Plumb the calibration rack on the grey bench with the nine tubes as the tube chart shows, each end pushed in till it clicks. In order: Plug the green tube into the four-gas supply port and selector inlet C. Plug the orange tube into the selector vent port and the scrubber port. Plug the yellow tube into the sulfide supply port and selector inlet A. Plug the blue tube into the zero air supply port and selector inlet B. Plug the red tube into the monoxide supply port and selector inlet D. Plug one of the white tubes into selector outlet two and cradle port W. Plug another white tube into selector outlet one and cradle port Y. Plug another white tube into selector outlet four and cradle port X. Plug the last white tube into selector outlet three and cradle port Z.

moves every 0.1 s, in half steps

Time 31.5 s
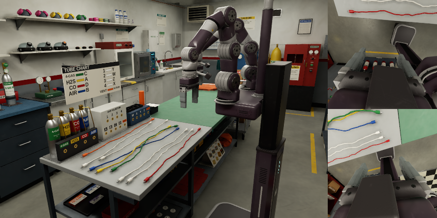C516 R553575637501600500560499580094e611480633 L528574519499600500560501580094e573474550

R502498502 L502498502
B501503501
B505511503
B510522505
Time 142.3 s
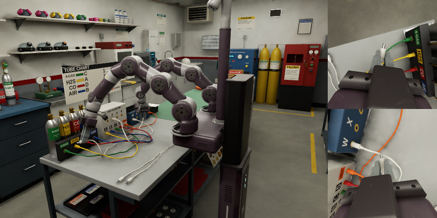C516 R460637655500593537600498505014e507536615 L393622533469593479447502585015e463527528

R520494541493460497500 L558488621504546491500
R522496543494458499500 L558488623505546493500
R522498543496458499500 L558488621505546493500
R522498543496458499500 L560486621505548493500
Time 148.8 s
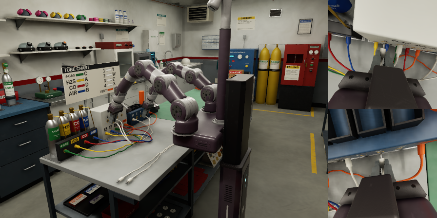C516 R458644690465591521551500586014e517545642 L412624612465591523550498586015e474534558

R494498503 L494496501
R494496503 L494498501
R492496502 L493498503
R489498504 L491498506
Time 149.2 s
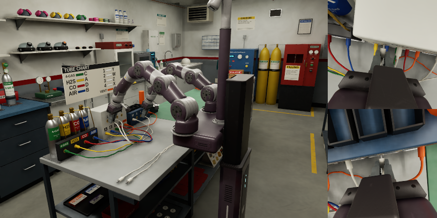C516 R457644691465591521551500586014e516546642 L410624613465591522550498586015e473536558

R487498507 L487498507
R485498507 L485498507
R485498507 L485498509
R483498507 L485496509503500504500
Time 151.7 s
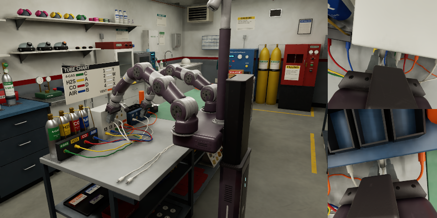C516 R455644692465591521551500586023e515548643 L408625614465591522551498586025e472537559

hold
R503494495 L503494495
R511482492 L511482492
R519470484500502500500 L521470484502498500500
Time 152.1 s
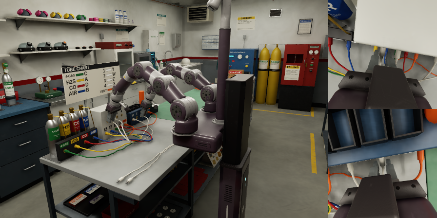C516 R456642691465591521551500586023e516546642 L409622613465591523550498586024e473536558

R536462475498508498500 L535462471500490498500
R550462466495516497500 L545462457497482494500
R561472460493528493500 L552472443496470491500
R571486454490538490500 L554486433495460487500
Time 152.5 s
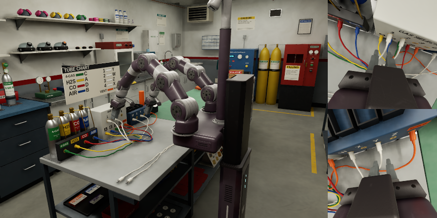C516 R467636684470593522563502578023e521535638 L419616604466593516536497593024e479526554

R580492448489546488500 L556494422493452485500
R587496443492550489500 L556500412493450485500
R591498442494552491500 L552506398494450489500
R593502441497550494500 L547512385495450493500
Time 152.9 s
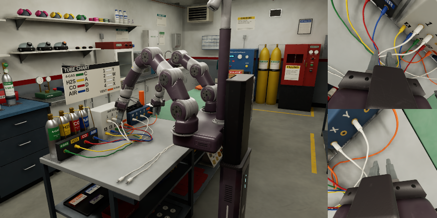C516 R485635673484596525586501550023e525525631 L430617585471596502501498600024e485518548

R584504447501544496500 L541520376495452497500
R574504453504538497500 L537524375494456499500
R569504456504534497500 L531528374494460503500
R567506457504534499500 L526530371495462505500
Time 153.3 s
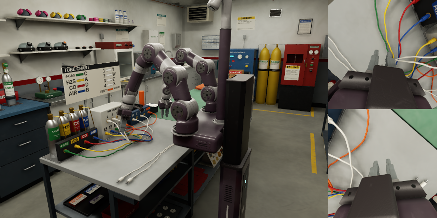C516 R500636663493595530597499526023e532522623 L436622559471595491471500596024e487513539

R567508458504534499500 L524532371495462505500
R571508458506532499500 L524532371495462505500
R571506456506532499500 L524530373495464507500
R571506456506534501500 L525530375493464507500
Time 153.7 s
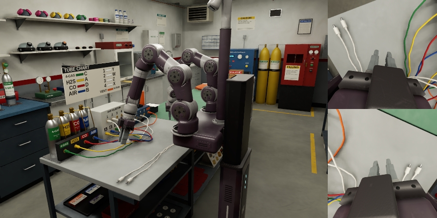C516 R514638654501594535600499502023e540523615 L441629533471594481447501585024e488514530

R571508456506534501500e534504465 L525530375493464507500e500512478
R571508456508532500500 L525530375495464507500
R567510458506532499500 L525532375495464507500
R562512462506532499500e502496489 L522532382495466507500e516536446
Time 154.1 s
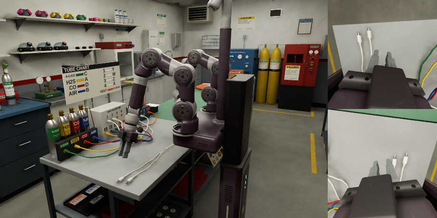C516 R529640645509592539597500478023e548524607 L446636507473592471427500568024e487518520

R553516467504530499500 L515532399495468505500
R538522476504526499500 L505534420496470503500
R520526488502522500500 L495532444496476503500
R509526494500516500500e472514514 L491528465496484503500
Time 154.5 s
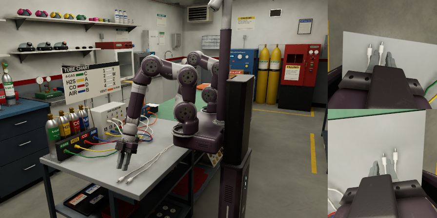C516 R536645641516591539592501461023e547526606 L446644492477591465415499553024e486526512

R504516497e476506513 L493514483498490500500
Re491500504 L497504494
hold
hold
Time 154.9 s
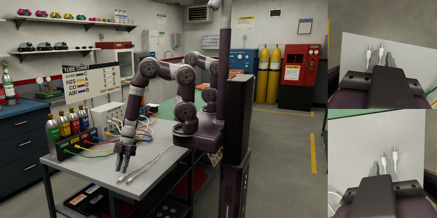C516 R536646641517591539591500459023e544527608 L445645491479591464414500551024e483528511

hold
hold
R500500502 L500498502
R501500504
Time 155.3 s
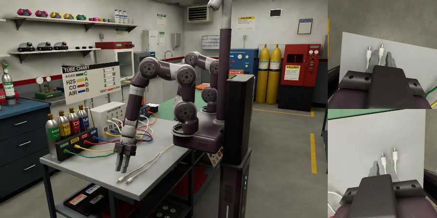C516 R536646641517591539591500459023e544527608 L445645491479591464414500551024e484528511

hold
hold
R502500500 L502502500
R504512499 L502514498
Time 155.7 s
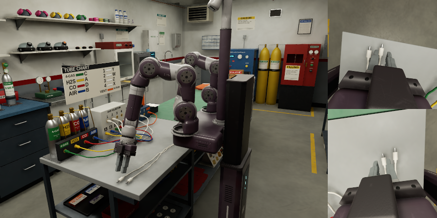C516 R536647641517591539591500459023e544528608 L446645491479591464414500551024e483528511

R506524499 L501526496498500500500
R506532499 L502532498
R502530500 L502530500
R502524500 L502524500
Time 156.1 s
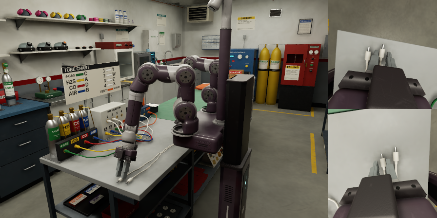C516 R537653641517591539591500459023e542533609 L446651490479591463414500551024e482534511

R502516500 L502516500
R502510500 L502510500
R500506500 L502506500
hold
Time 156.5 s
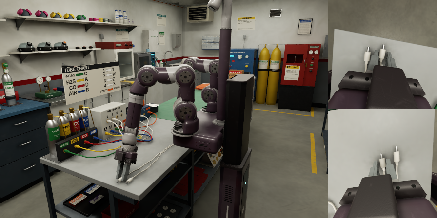C516 R536655641517591539591500459023e542536609 L446654490479591463414500551024e481537511

R502500500
hold
R502500500500500500477 L500500500500502500477
hold
L502500500500500500500
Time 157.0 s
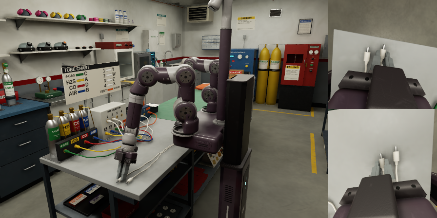C516 R537655641517591539591500459014e542536609 L446654490478591464414500551015e481537511

hold
hold
hold
R497484496 L503482506
R495466495498498500500 L500462512500502500500
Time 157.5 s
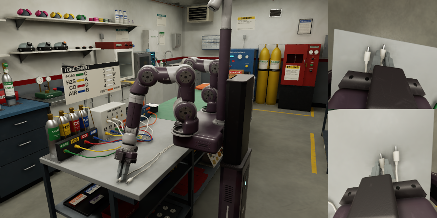C516 R537655641517591539591500459014e542535609 L446654490478591464414500551015e482536511

R491456494498494500500 L490442524502508500500
R484454493498490500500 L481428538502512498500
R475452495500484500500 L474416554500516498500
R465452501500480500500 L472414565500518500500
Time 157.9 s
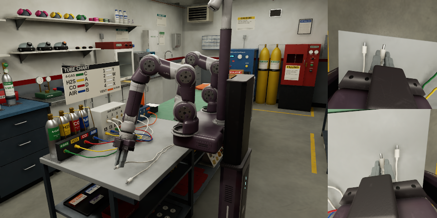C516 R534646639514591539593500464014e544526606 L443641496476591466418500557015e485523515

R453458509498474498500 L476424584504524499500
R447470518496470499500 L483440603506530497500
R444482525496470499500 L490462618507534497500
R441488530496470499500e465488527 L497478631511538496500e508488523
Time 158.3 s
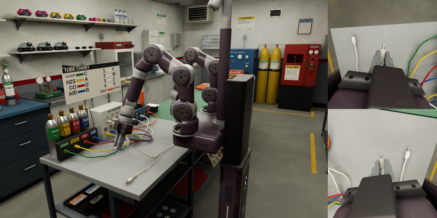C516 R522638643507592539599499486014e542521607 L438626519470592474432499573015e489514522

R439494532496468499500 L500488636511538496500
R435496535496464499500 L502490638511540496500
R434498537496464499500 L504490638513540495500
R434496537496464501500 L504490636513540495500
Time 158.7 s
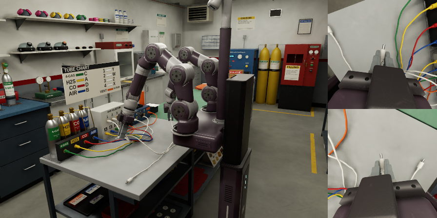C516 R508638650499593536599497511014e534520614 L438623547467594489455495589015e491513531

R433496535496464501500 L504490638513540495500
R435496535496466499500 L506490637513538495500
R435496533496466499500 L506490635513538495500
R435498533494464499500 L506490635511540496500
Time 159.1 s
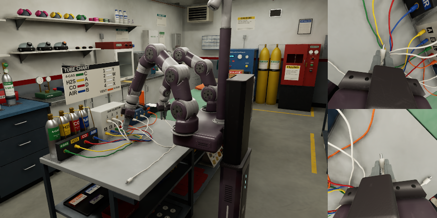C516 R494637657491595531593497536014e526521621 L439621576469595505481489597015e490514542

R435496533494464499500 L508490635511540496500
R435496533496464499500 L508490637513538495500
R435496535496464501500 L508488637514540497500
R437498533496466501500 L505488633514540497500
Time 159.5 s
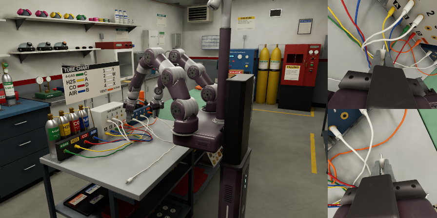C516 R480637665485596524581498559014e520524628 L440620605475595519508482598015e488520552

R439500530498468502500 L502492626512538498500
R442504527501470504500 L498496615512534500500
R444506527503472507500 L490504594513528506500
R446510527504474509500 L480510575512524510500
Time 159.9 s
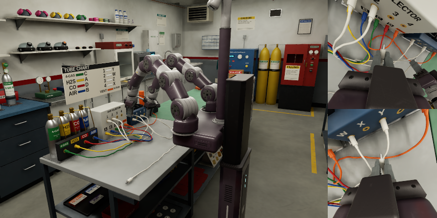C516 R467639672478596520567500575014e517531632 L439619628481593531531476592015e485529562

R446514527508476511500 L471516561511520512500
R446518527511478512500 L465518552509518515500
R453518521509480513500 L467520541509514515500
R464516515509486513500 L472516532509512513500
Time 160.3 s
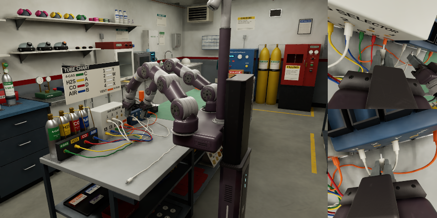C516 R455643678468593520554500584014e513539636 L433623640477589539545474585015e482539568

R483508507505492507500 L483508516
hold
hold
R501498496
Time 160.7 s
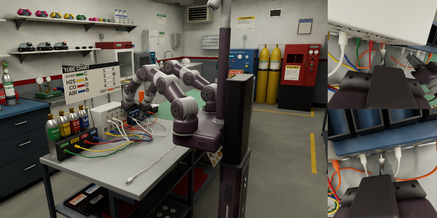C516 R453644679464591521551500586014e513541637 L430625642476588541549474583015e481541568

hold
hold
hold
R501496496
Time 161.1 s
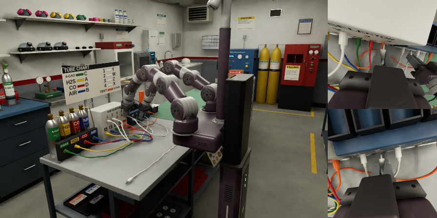C516 R453644679464591521551500586014e512541637 L430625642476588541548474584015e480541568

R501496494 L501496496
hold
hold
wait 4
R498498498 L498498498
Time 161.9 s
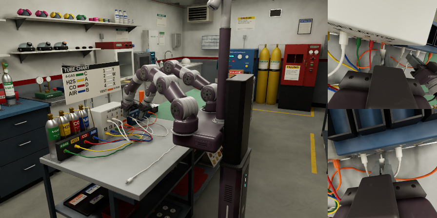C516 R453644679464591521551500586014e512541637 L430625642476588541548474584015e480541568

R496498501 L494498501
R494498501 L492498502
R493498503 L492496502
R492496502 L494498501
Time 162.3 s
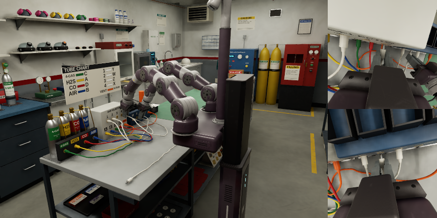C516 R451644679464591521551500586014e512542637 L429625643476588541548474584015e480543569

R492496502 L494498503
R493496503 L493498503
R491498504 L491496504
R489498504 L489496504
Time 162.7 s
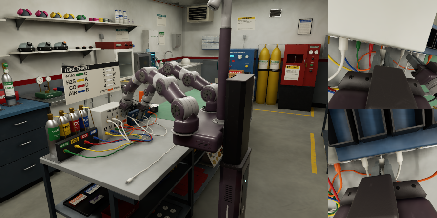C516 R450644680465591521551500586014e511544637 L428625644476588541548474584015e479545569

R485498507 L485498507
R485498507 L485498507
R485498507 L485498507
R481498510503500504500 L481498510
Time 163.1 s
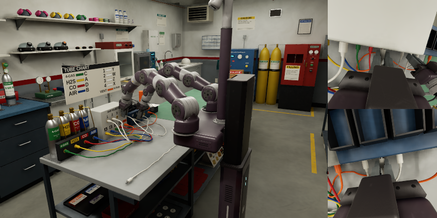C516 R449644681465592520551500586014e510546638 L426625644477588541548474584015e478547570

R478498510 L478498512
R478498512 L478498512503500504500
R481498510 L481498510
L480498510
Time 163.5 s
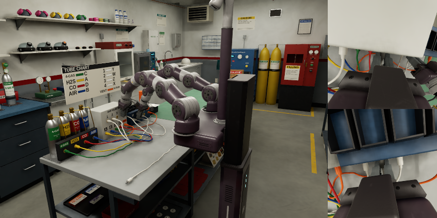C516 R448644681466592520551500586014e510547638 L425625645477589540549474584015e477550571

hold
R485498507 L483498509
R489498504 L489498506
R492498502 L493498503
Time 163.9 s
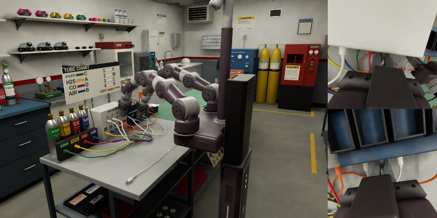C516 R448644681465592520551500586014e510547638 L425625645477589540549474583015e477549570

R498498500 L496498501
R498498498 L498498500
hold
hold
